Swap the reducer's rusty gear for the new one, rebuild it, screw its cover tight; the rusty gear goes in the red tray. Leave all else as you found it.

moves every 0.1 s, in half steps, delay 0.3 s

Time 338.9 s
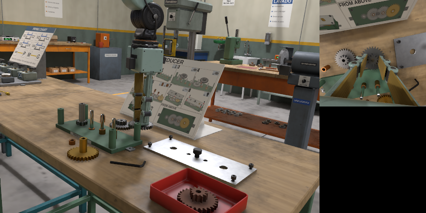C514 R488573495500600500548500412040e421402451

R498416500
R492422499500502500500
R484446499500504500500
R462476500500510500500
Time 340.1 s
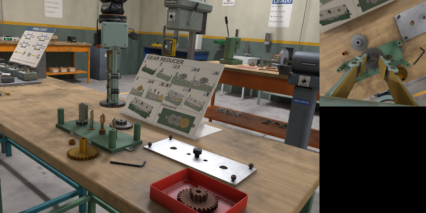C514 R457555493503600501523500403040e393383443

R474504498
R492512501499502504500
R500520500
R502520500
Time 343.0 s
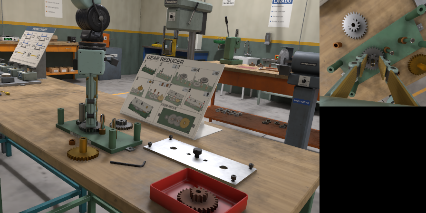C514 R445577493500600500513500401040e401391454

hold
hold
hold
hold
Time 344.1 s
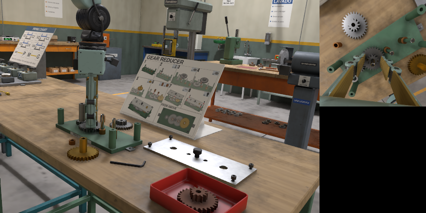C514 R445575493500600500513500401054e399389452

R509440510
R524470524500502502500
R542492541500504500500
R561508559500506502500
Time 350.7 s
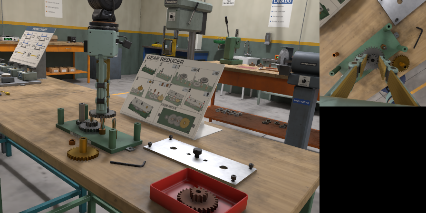C514 R456562483500600500503500400040e397384441

hold
hold
R500500500
R500506500
R500514500
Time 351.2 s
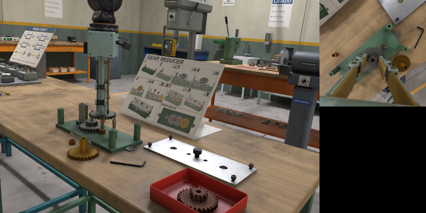C514 R456563483500600500503500400040e398384441

R500522500
R500530498
R500532500
R500526500
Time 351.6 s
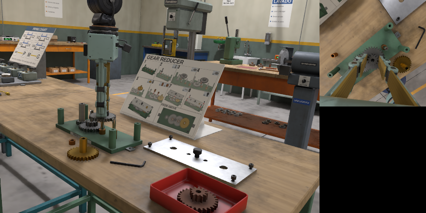C514 R456566483500600500503500400040e400386442

R500520498500502500500
R500514500
R500510500
hold
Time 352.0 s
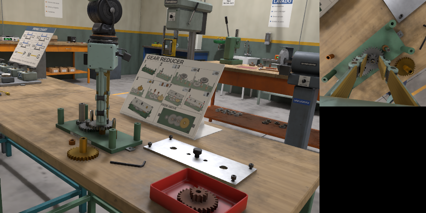C514 R456573483500600500503500400040e404389445

hold
R500502500500500500514
hold
hold
hold
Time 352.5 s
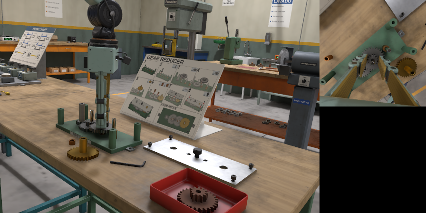C514 R456574483500600500502500400040e405390446

hold
hold
R500484500
R500466500
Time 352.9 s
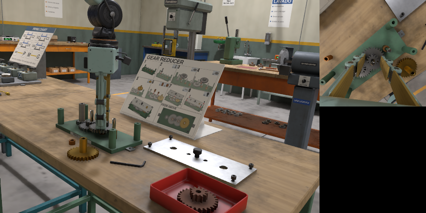C514 R456574483500600500502500400055e405390446

R498438498
R500424498500500500481
R499432492
R497456481
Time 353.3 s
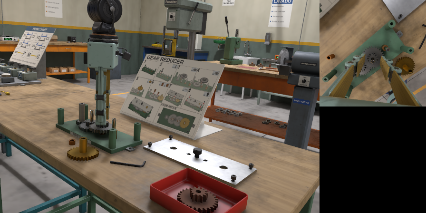C514 R456567483500600500502500400055e401386443

R492484460
R488498435
R488506415
R484506400
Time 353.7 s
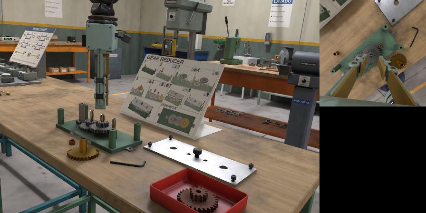C514 R455557478500600500503500400036e393380435

R482506398
R482508404
R486506425
R489510445
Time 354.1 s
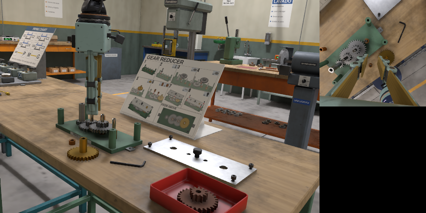C514 R452558458500600502503502400036e391377425

R496528473
R498544489
R500546500
R500536500
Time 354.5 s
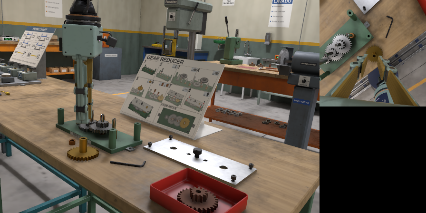C514 R450561445500600502502502400036e392376419

R500520500
hold
hold
hold
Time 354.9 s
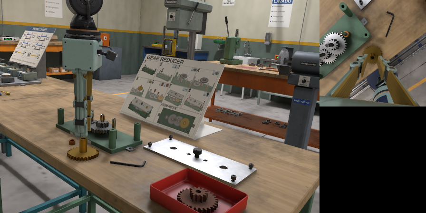C514 R450569445500600500502500400036e399380423

hold
R500502500
R500510500
R500522500
R500534500
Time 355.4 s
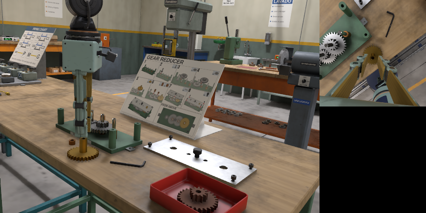C514 R450569445500600500503500400036e399380423

R500540500
R500532500
R500520500
R500508500
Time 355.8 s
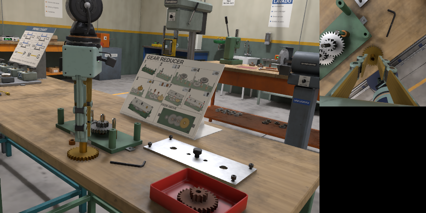C514 R450575445500600500502500400036e405384426

hold
hold
R500500500500500500465
R500500500
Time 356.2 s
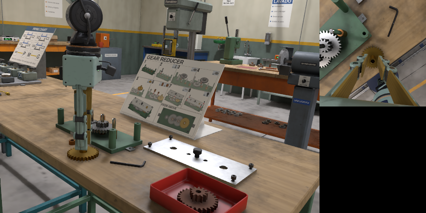C514 R450579445500600500502500400036e408385427

hold
hold
hold
hold
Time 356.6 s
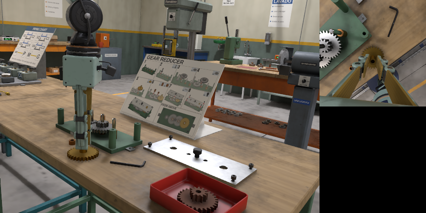C514 R450579445500600500503500400021e408385427

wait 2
R500482500
R500466500
R498456500
R502456500
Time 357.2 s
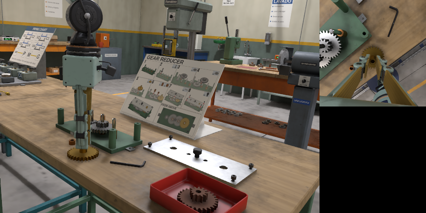C514 R450578445500600500502500400021e407385426

R500472500
R500488500
hold
hold
